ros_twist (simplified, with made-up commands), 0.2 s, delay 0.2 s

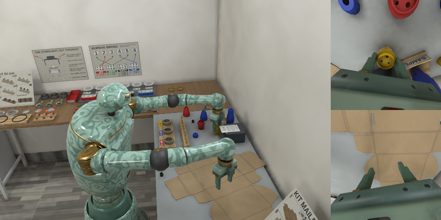R 682 -117 110, 0 0 -100, 68 73 0, 66. L 629 437 44, 0 0 -100, 43 90 0, 49. Base. Camera 658 -1069 1045, -20 84 -49, 98 20 -6

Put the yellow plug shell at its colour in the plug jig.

right_twist: {linear: {x: 0.000, y: 0.000, z: 0.000}, angular: {x: 0.00, y: 0.00, z: 0.00}}
right_gripper: {position: 0.066}
left_twist: {linear: {x: -0.050, y: 0.016, z: 0.136}, angular: {x: 0.00, y: 0.00, z: 0.00}}
left_gripper: {position: 0.040}
cmd_vel: {linear: {x: 0.000, y: 0.000}, angular: {z: 0.00}}
